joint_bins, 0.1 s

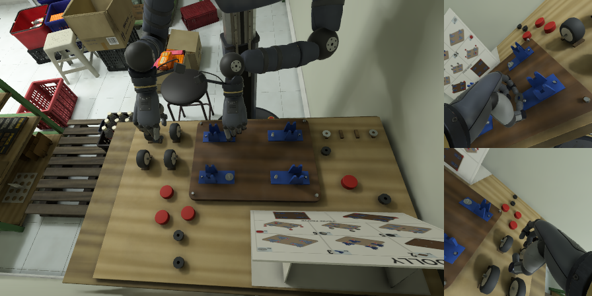R joints -21 22 25 135 22 -83 15, 362 -387 993, 1 0 -100, 95 -30 1, 22, tips 16 21 106, 17 73 108, 6 43 74, -10 40 66, -21 39 60. L joints 31 -6 -81 91 -4 -86 66, 372 -178 906, 0 0 -100, -96 29 0, 10, tips 18 -29 106, 18 -63 108, 6 -45 64, -10 -42 58, -22 -41 52. Torso joints 841. Camera 801 -253 1548, -51 4 -86, 25 96 -11

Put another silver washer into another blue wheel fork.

128 128 128 128 128 128 128 59 128 128 128 128 128 128 128 128 128 128 128 128 128 128 128 128 128 128 128 128 128 128 0 128 128 128 128 128 128 128 128 128 128 128 128 128 128 128 128
